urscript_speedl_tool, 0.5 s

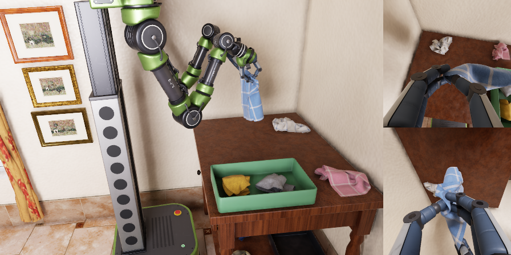R 260 392 1299, 31 92 25, -95 31 5, 0, tips 0 -5 141, 12 5 144, -12 5 143. L 233 376 1459, 61 79 10, 16 0 -99, 0, tips 0 3 144, 12 -3 147, -12 -1 146. Base. Camera 1542, -2 43 90, 100 5 0

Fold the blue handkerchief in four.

speedl(in_tool([-0.002, -0.003, -0.010, 0.00, 0.00, 0.00]), a=5) # right
rq_move(255) # right
set_thumb([0.000, 0.000, 0.000]) # right
set_index([0.000, 0.000, 0.000]) # right
set_middle([0.000, 0.000, 0.000]) # right
speedl(in_tool([0.007, 0.000, -0.009, 0.00, 0.00, 0.00]), a=5) # left
rq_move(255) # left
set_thumb([0.000, 0.000, 0.000]) # left
set_index([0.000, 0.000, 0.000]) # left
set_middle([0.000, 0.000, 0.000]) # left
set_base([0.000, 0.000, 0.000])
